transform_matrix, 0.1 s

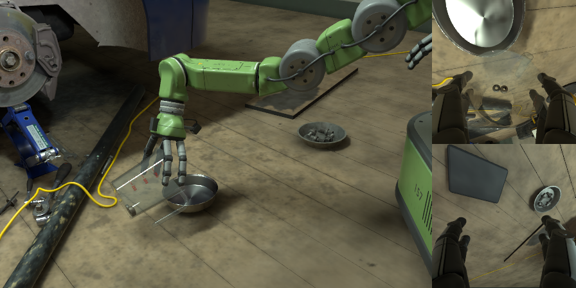R 468 58 277, 26 17 -95, -2 98 18, 126, tips 18 -74 147, 18 74 147, -18 74 147, -18 -74 147. L 109 797 130, -43 16 -89, -74 -63 25, 114, tips 18 67 148, 18 -63 149, -18 -65 149, -18 57 152. Camera -793 556 698, 88 10 -47, 9 -99 -5
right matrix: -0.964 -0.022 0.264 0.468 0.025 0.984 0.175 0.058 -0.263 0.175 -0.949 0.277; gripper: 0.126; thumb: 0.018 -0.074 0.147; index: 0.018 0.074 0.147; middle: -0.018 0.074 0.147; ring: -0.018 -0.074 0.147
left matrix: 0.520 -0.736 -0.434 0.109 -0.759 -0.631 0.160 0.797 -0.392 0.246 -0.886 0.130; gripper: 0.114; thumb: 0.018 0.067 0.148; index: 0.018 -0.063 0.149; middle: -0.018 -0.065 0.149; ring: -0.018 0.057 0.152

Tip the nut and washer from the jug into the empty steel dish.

right matrix: -0.964 -0.022 0.263 0.468 0.025 0.984 0.175 0.058 -0.263 0.175 -0.949 0.276
left matrix: 0.519 -0.735 -0.436 0.109 -0.758 -0.632 0.162 0.797 -0.395 0.247 -0.885 0.130; gripper: 0.099; thumb: 0.018 0.044 0.152; index: 0.018 -0.028 0.152; middle: -0.018 -0.037 0.152; ring: -0.018 0.020 0.152
